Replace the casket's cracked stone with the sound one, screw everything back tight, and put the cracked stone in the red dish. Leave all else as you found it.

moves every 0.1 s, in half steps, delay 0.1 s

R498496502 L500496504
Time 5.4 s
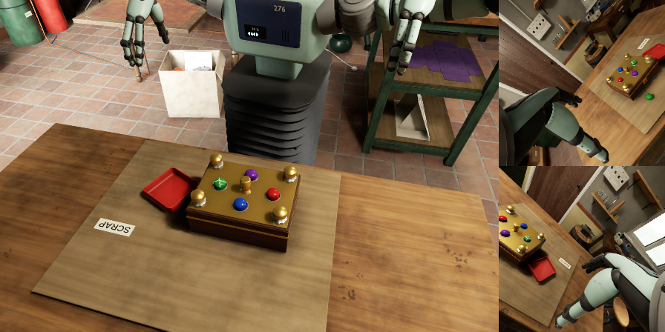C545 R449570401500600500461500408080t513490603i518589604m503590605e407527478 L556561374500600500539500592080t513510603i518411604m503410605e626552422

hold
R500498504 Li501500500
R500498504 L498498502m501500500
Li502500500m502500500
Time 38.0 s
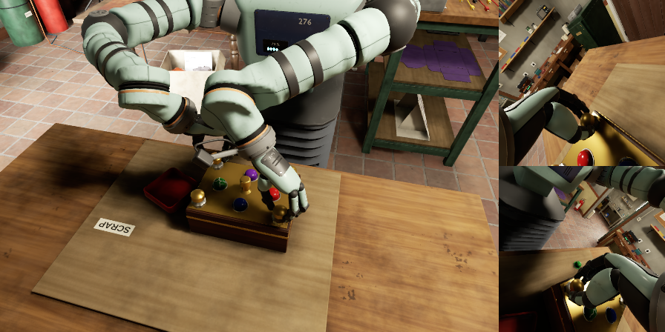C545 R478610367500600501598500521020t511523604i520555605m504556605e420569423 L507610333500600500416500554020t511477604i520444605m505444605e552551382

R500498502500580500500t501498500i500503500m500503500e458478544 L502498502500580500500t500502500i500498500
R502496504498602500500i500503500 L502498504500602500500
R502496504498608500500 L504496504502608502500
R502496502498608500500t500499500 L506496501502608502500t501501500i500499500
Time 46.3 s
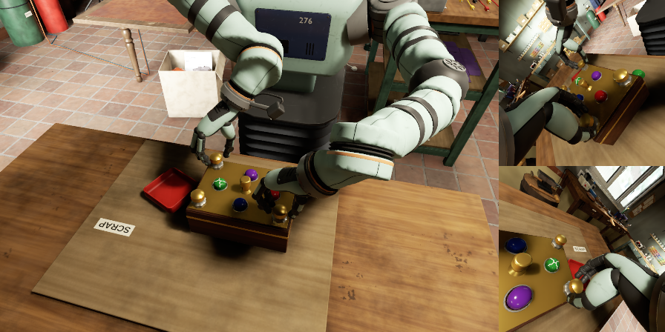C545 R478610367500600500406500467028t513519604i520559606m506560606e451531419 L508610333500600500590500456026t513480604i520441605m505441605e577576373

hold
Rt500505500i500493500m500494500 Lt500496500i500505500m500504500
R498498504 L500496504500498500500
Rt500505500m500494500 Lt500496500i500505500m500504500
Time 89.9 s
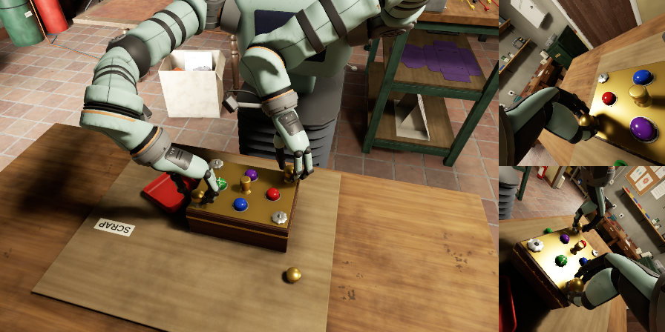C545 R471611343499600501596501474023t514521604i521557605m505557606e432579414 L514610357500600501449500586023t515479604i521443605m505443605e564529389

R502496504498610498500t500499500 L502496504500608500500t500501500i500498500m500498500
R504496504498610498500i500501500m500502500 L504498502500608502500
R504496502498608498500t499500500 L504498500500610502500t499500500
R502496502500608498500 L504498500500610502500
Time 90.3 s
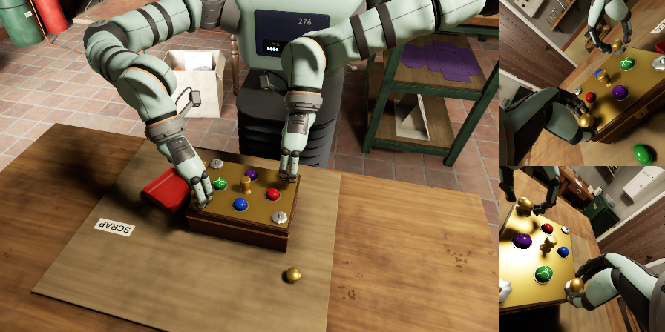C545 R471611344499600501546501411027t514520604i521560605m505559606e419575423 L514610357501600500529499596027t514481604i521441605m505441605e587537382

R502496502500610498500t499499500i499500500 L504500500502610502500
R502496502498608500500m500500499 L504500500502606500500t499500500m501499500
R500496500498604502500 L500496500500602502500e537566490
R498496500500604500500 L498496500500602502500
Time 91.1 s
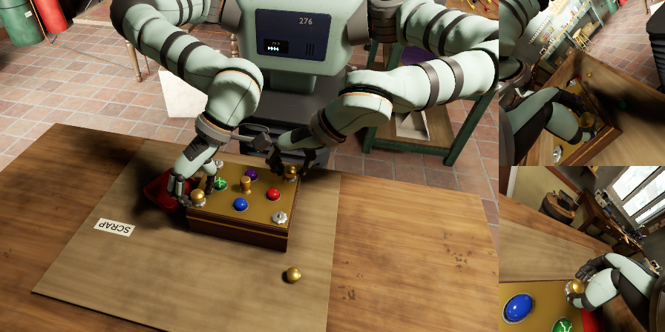C545 R471611343500600500409501458028t513519604i520560605m505560605e442557411 L514610357501600500594499467028t513481604i521441605m506440605e603563377

R500494504500532500500 L498496504500532500500
R501494508500506500500
L499496506498500500500
R500496504500500500500
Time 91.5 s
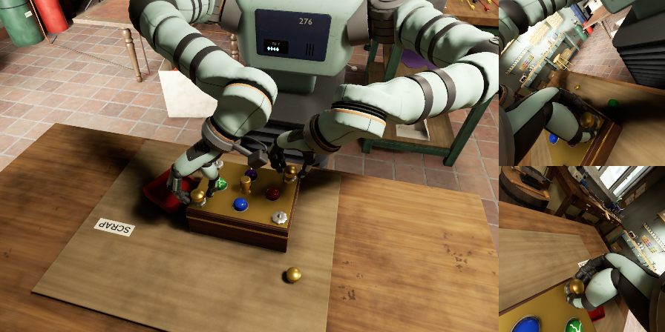C545 R471610343500600500402500482028t513519604i520560605m505560605e452554409 L514610357500600500583500445028t513481604i521441605m506440605e597567374

Ri500499500 Lt500499500i499501500m500501500
Rt500504500i500495500m500496500 Lt500495500i499505500m500505500
R498498502 L498498502
Ri500495500m500496500 L498496502500498498500i500505500m500505500
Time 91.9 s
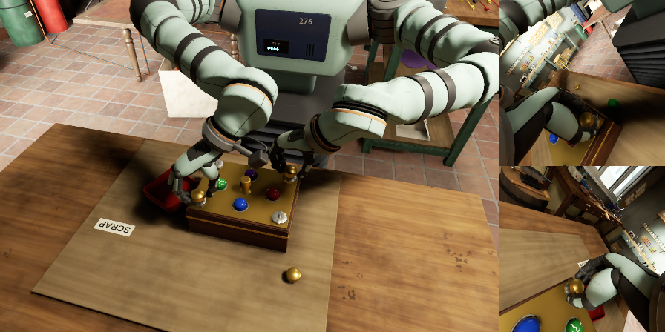C545 R471610343500600500402500482025t513520604i520557605m505558605e452555408 L514610357500600500583500445024t513479604i520443605m506442605e597567375

R500498504500498500500t499504500i500496500m500496500 Lt500496500i500499500m499500500
Rt500502500i500499500m500499500 Lt500496499i500503499m500503499
R500498502500498500500t500508498i499496499m500497499 L500498502500498500500t500490497i499506498m500505497
R500496502500488500500t501514496i499493498m500494498 L500498504500488500500t501485495i499509497m500508496
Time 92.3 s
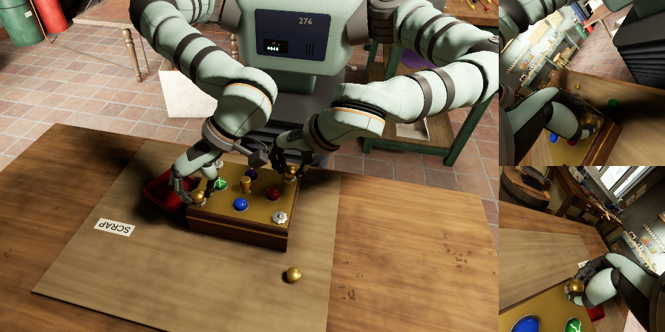C545 R471610343500600500402500481020t513522605i520555606m505556605e452555409 L514610357500600500584500445020t513476604i520444605m505444606e597567374

R500496504500472500500t501511497i499494498m500495498 L500498504500472500500m499508497
R498498504500442500500i500494498m500494498 L500496502498442500500i499509498
R498498504500412498500 L500496502498412500500t502486496e544456518
R498498504500398498500t500511497i499493498m500494498 L500498504500398500500m500507498
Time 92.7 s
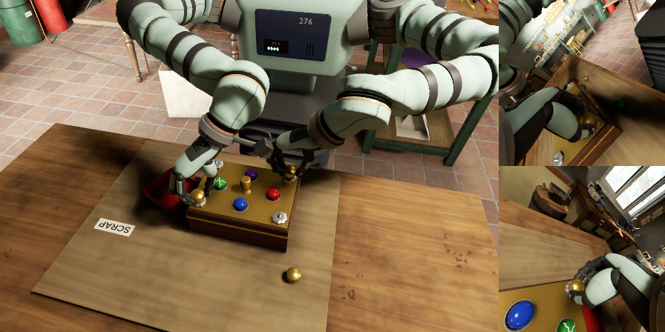C545 R472610343500600500413500450018t513524604i520554605m505555605e445556410 L514610357501600500597499476017t513475604i521445605m505446604e602565376

R498498504500394500500t500513497i499492498m500493498 L498498504500394500500
R498498502500394500500t500515496i498491498m500492498 L500498502498394500500
R498498502500396498500 L500498504498396502500
R498498502500394498500m500492497 L498498504500394502500
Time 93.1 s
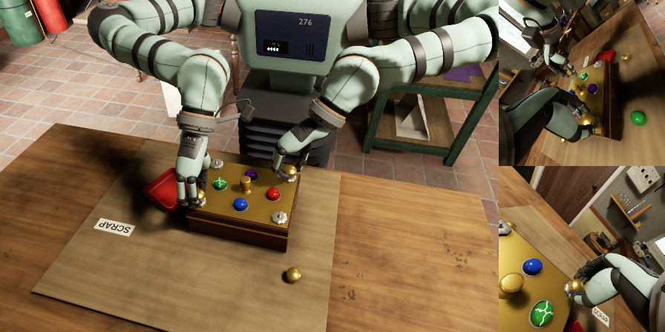C545 R471610343500600501475500403017t514524604i520554605m505555605e426565418 L514610357501600500585499552017t512475604i521445605m505446605e606550380

R498500502500392500500 L498498502500392500500
R498500502500392500500 L498498502498390498500
R498498502500390498500 L498498502498390498500
R498498500502390498500 L498498500498390498500t504485495m500506498
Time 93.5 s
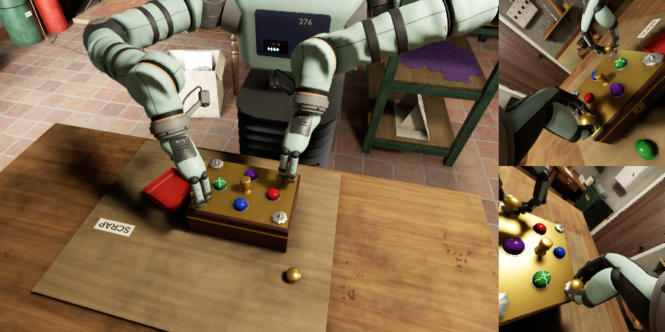C545 R471610343499600500553501415017t514524604i520554606m505555605e419574423 L514610357500600500521500598017t512476604i521446605m505446605e592540381

R498500500502390498500 L500498500500390498500
R500500502502392498500 L500498500500390498500
R502498500502396500500 L500498500500394498500
R502498500500414500500 L498496502500414498500
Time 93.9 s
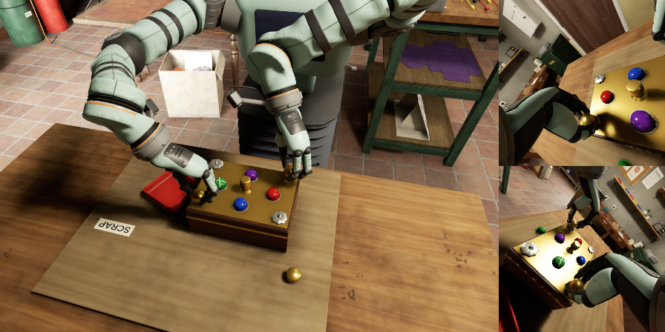C545 R471610343500600500598500481017t514525604i520555606m505555605e429579416 L514610357500600500442500582017t512476604i521447605m505447605e568530387

R502498502500454500500 L498496502500454498500
hold
hold
R502500504502502500500t498512496i499492497m500493497 L500498500500504500500t504487496i498506498m500504498
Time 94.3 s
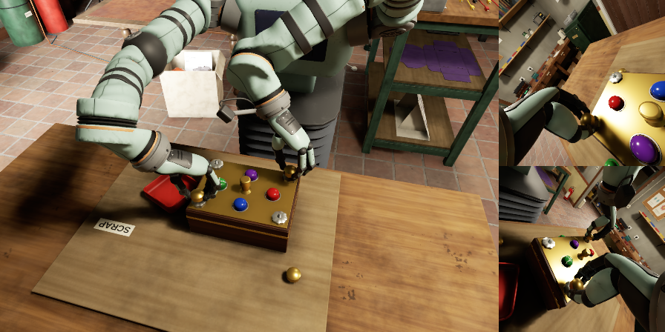C545 R471610343500600500599500511017t515525604i520555606m506555605e442576409 L514610357500600500421501561017t512476604i521446605m505446605e557529391

R502500504502508500500t499505499i500496499m500497499 L500498502500510500500t502494499i499503499m500502499
R502498504500520500500t501500500i500501500m500501500 L500498502502520500500t500501500i500499500m500499500
R500498504500534500500t501499500i500502500e462524518 L500498502502534500500m500499500
R500498502500564500500t501499500i499503500m500502500 L500498502502564500500t500502500i500498500m500498500
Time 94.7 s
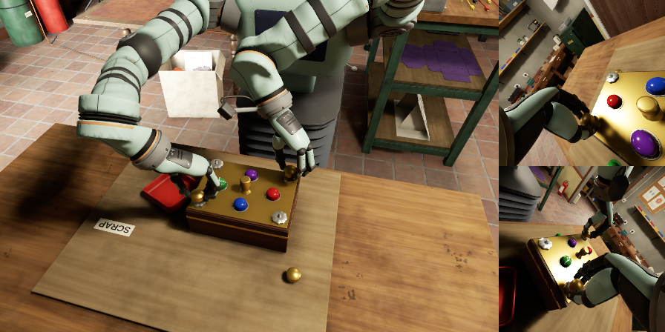C545 R471610343500600500600500500020t514523605i520555606m506556605e439577411 L514610357500600500428501570020t512477604i520445605m505445605e559529390

R500498502500594500500t500498500i500503500m500502500 L500498502500594500500t500502500i500498500m500498500
R502498504500608500500t500497500i500503500m500504500 L502498504500606500500t500503500i500497500m500497500
R505496506500610498500i500503500 L504496504500610500500
R504496504498610498500m500501500 L504498502502610500500t500501500i500497500
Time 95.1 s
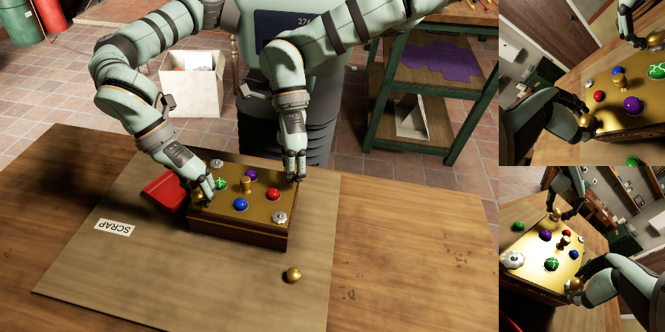C545 R471611343499600501576501435025t515521605i520559606m506559605e423581420 L514610357501600500489500599025t512480604i520443605m505442605e575532385

R504496502498608500500t499499500i500501500 L504498502502610500500
R502498502500608500500i500499500 L504498502502610502500i500499500m500499500e596558493
R502498502500610498500t498499500 L504498500502610502500
R500496500498608498500 L502498500500606502500
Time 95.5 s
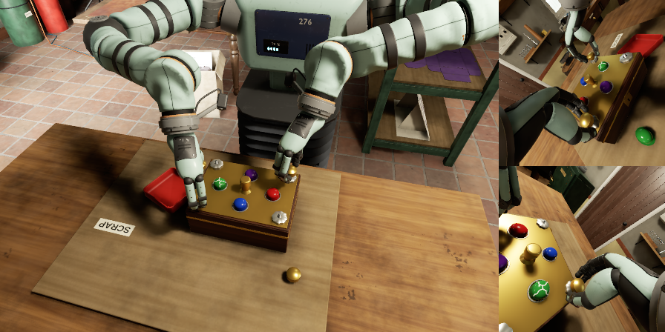C545 R471611344500600501505501400027t514520605i520560606m506560605e419573423 L514610357502600500566499575027t512481604i520440605m505441605e599544381

R500494500498604500500 L500496500500602502500e533568489
R500496500500604502500 L500496500502604502500
R500498502502608502500e594448457 L500498500502608502500
R500496502500610500500 L498498500502610502500
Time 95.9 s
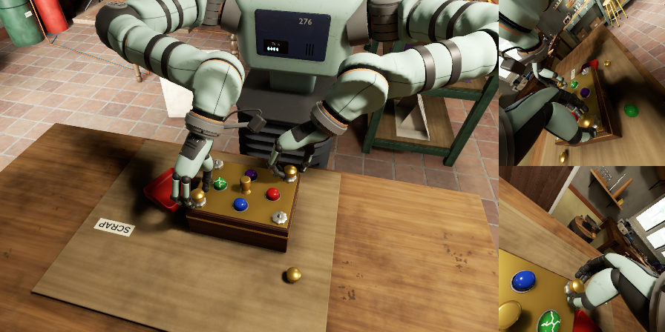C545 R471611343500600500432500427028t513519605i520560606m506559605e431564415 L515610357502600500600498506027t512481604i520441605m505440605e607557379

R500492502500608502500 L498498502502608502500
R500492504500574502500 L496498504500574502500
hold
R499496506500506500500 L499496506
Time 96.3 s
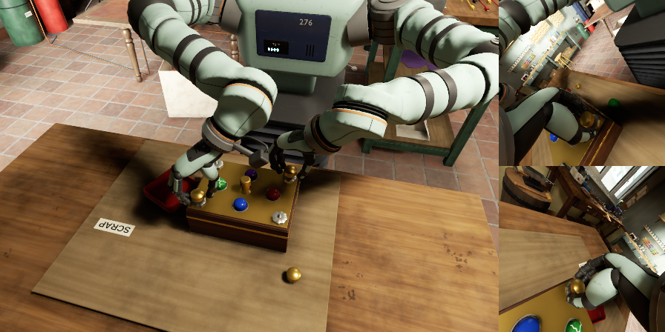C545 R471610343500600500402500481028t513519605i520560606m506559605e451555409 L514610357500600500583500445027t512481604i520441605m505440605e597567374

L499494506500500498500
R500496504
L500498500500500500500
hold
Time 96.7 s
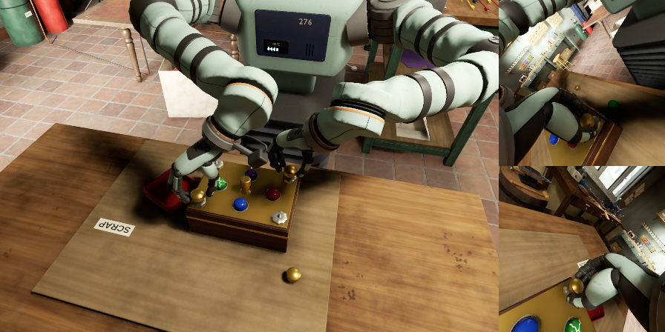C545 R471610343500600500402500482028t513519605i520560606m506559605e452555408 L514610357500600500583500444027t512481604i520441605m505440605e597567374

Rt500502500i500497500m500498500 L500498502t500499500i500502500m500501500
Rt500505500i500493500m500495500 Lt500495500i500505500m500504500
R498498504500498498500t500505500m500495500 Li500505500
R498498502t500505500m500495500 L500498504500498500500i500505500m500504500
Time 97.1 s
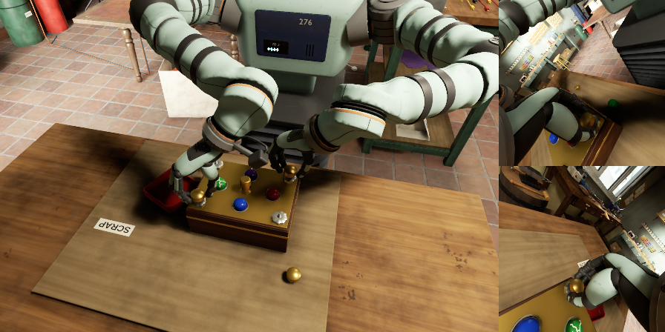C545 R471610343500600500402500482022t513522605i520556606m506557606e452555408 L514610357500600500583500445023t512478604i520443605m505442605e597567374

R500498502500498500500t500504499i499497499m500498499 L500498502t501500500i499501500m501500500
Rt501510497i499494498m500496498 Lt501494498i499503499m500502499
R500498504500498500500t501516495i499492497m499493497 L500498502498498500500t502488497i499506498m500505498
R500496504500486500500 L500498502498486500500t501486496i499507498m500506498
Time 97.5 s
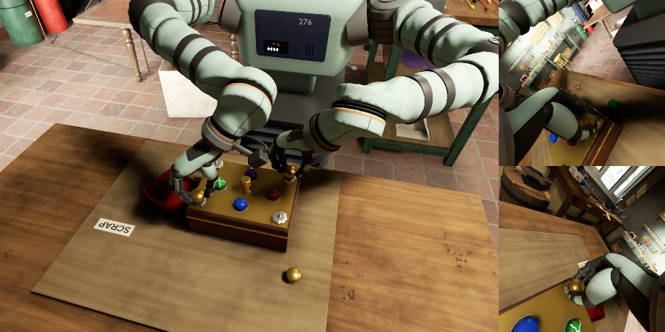C545 R471610343500600500402500481019t513523604i520554606m506555605e452555408 L514610357500600500584500445020t513477604i520445605m505444605e597567374

R500496504500470500500t501516495i498491497m499492497 L498496502500470500500t501491498i499506499m500504499
R498496504500440500500 L498496502500440500500t501490497i499507498m500505498
R498496504500410500500 L500498504500408500500t501489497e546454520
R498496504500396500500 L500498504498394500500t501488496i498508497m500506498
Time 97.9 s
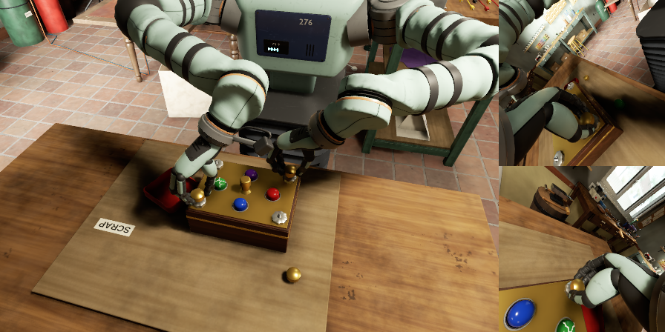C545 R472610343500600500414500449017t513524604i520554605m504555605e444557410 L514610357501600500597499477018t513475604i521445606m505445604e602565376

R498496504500394498500 L498496502498394500500t501486496i498509497
R498498502500394498500 L498496502500396502500t502486496
R498498502500394498500 L500498502500396502500
R498496502500394500500 L500498502500394500500
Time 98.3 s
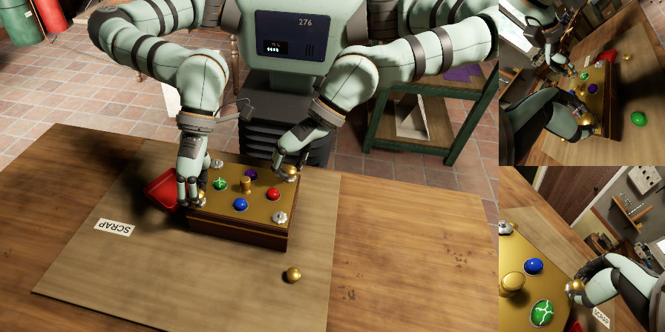C545 R472610343500600501477501403017t514524604i520554605m504555605e426566418 L514610357501600500584499553017t512475604i520445605m506445604e606550381

R498498502500392500500 L498496502500392500500
R498498502500390498500t499515495 L498496502498390500500
R498496500500390498500 L500498502498388500500
R498496500500390498500 L500498500498388498500
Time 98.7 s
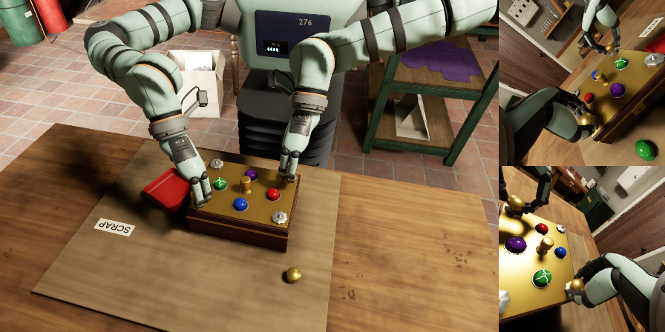C545 R471610343499600501555501416017t514524604i520554605m504555605e419575423 L514610357500600500519500598017t512475604i520446605m506445604e591539381

R500498500500390498500 L500498500500390498500
R500498500502392498500 L500496500500392498500
R502498500502396500500 L500498500500396498500
R502498502500418500500t498514496i499489497m501492497 L500496502498418500500
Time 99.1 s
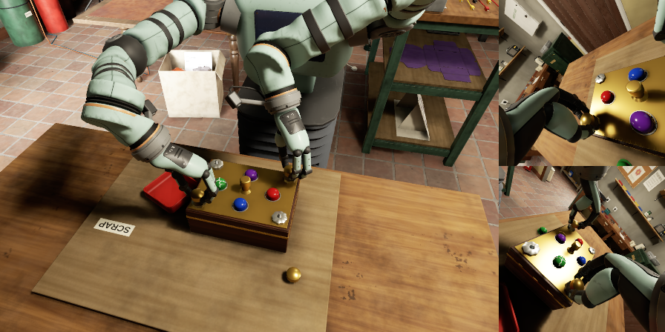C545 R471610343500600500599500483017t514525604i520555605m504555605e430580415 L514610357500600500441500581017t512476604i520446605m506446604e567530387

R502498502500458500500 L500496502498458500500t503485495i499507498
hold
R502498504 L500498502502498500500
hold
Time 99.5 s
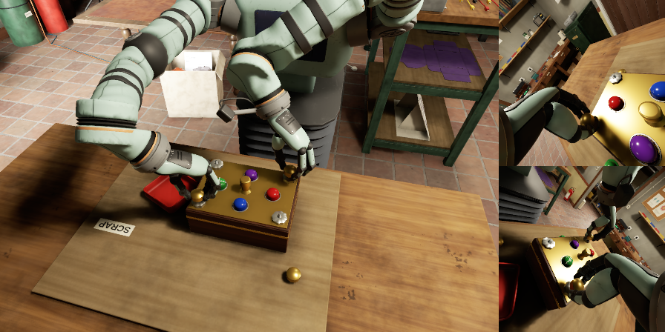C545 R471610343500600500599500511017t513525604i521554605m505555605e443576409 L514610357500600499421501561017t511476604i521446605m506445605e557529391

hold
R502498504500504500500t499508498i499495499m500496499 L500498502500504500500t502492498i499504499m500503499
R502498504500510500500t500501500i500499500m500499500 L500498500500510500500t500499500i500501500m500501500
R502498502500518500500t500499500i500501500m500501500 L500498500500520500500t500501500i500499500m500499500
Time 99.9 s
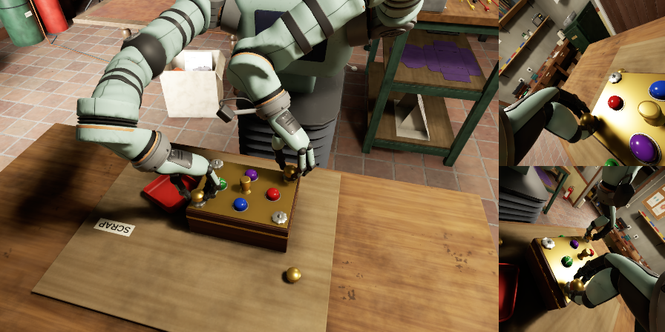C545 R471610343500600500600500509018t513524604i521554606m506555605e442576409 L514610357500600499422501563018t512476604i521446605m506445605e557529391

R500498502500532500500t500499500i500502500m500502500 L500498502500532500500t500502500i500498500m500498500
R500498502500564500500t500499500i500502500m500502500 L502498502502564500500t500502500i500497500m500498500
R500498504500594500500t500498500i500503500m500503500 L502498502502594500500t500502500i500497500m500498500
R503496506500608500500i499503500m500503500 L502496504500606500500
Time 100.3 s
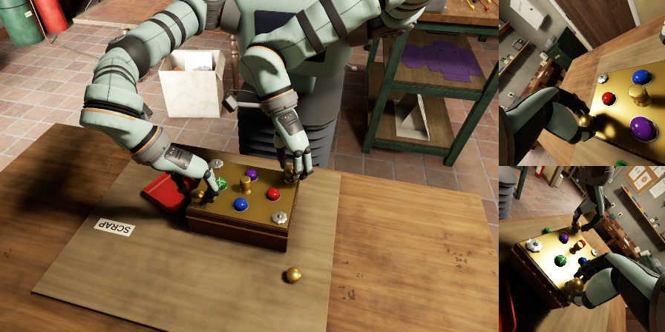C545 R471610343499600500596501472022t513522605i522557606m506557605e432579414 L514610357501600500451500587023t511479604i521444605m506443605e564529388

R504496504500610498500m500502500 L502496504500610502500
R504496504498610498500i499502500 L504498502500610502500i500499500m500499500
R504496502498610498500t500499500 L506498499500610502500t501501500i499499500m500499500
R502498502500610498500t500499500 L504498502502610500500i499499500e596556493
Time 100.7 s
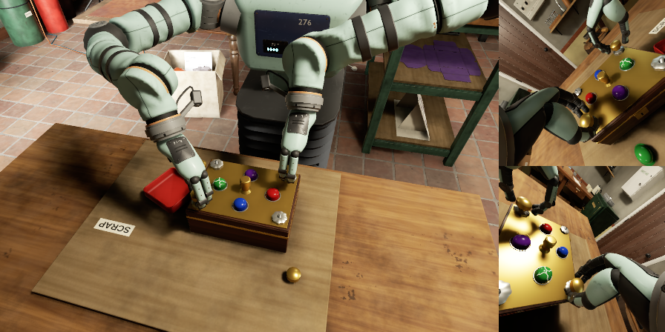C545 R471610344499600500544501410026t513520605i520560606m506559605e419576423 L514610357501600500531500595025t511480604i521442605m506442605e588538381

R500498502500610498500 L502498502502610500500m500499500
R500496500500606500500i500499500 L502498500500606502500i500499500
R500496500500602500500i500499499 L500498498500602502500e531564489
R500496500500604502500 L500498498502602502500
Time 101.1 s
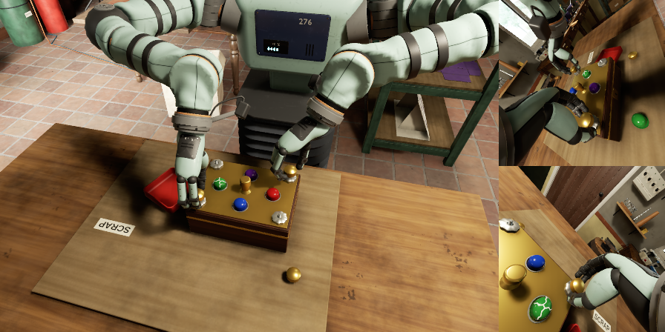C545 R471610343501600500465501406027t512520605i520560606m506559605e424566420 L514610357502600499590499543027t512480604i520441605m506441605e605549381

R500496502500608502500 L500498500502606502500
R500494502500610502500 L498496502502610502500
R500494502500608502500 L498496504502608502500
R500494504500574502500 L498496504500574502500
